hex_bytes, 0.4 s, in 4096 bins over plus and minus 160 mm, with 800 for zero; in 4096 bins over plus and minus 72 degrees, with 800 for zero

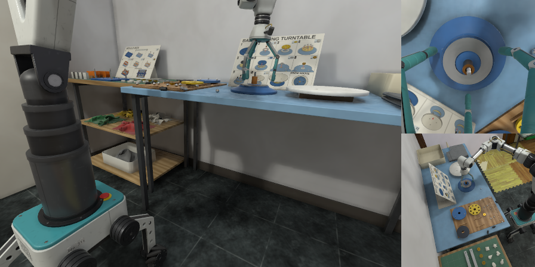R 236 37 861, -3 100 -1, -94 -2 33, 136, tips 0 -75 200, 64 37 200, -65 37 200. Base. Camera 879, 1 33 94, 100 -2 0

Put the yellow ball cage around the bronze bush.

7CA8C56487FE8017D637A800800800800800800800800800800800800
